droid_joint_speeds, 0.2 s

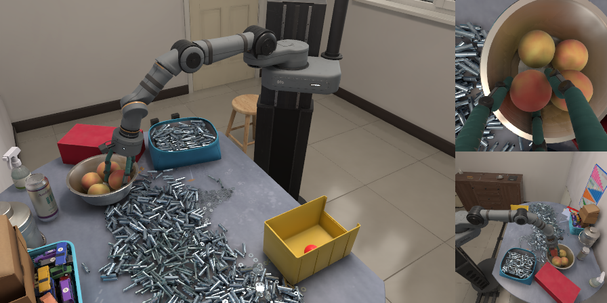R joints 48 -2 82 50 -19 36 121, 544 -547 62, 14 -27 -95, 18 -94 30, 71. Torso joints 842. Base. Camera 1433 14 866, -81 -15 -57, -19 98 1

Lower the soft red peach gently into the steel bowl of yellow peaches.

[-0.01, 0.01, 0.18, -0.28, 0.00, 0.12, -0.08, 0.46, 0.000, 0.000, 0.000, 0.00]
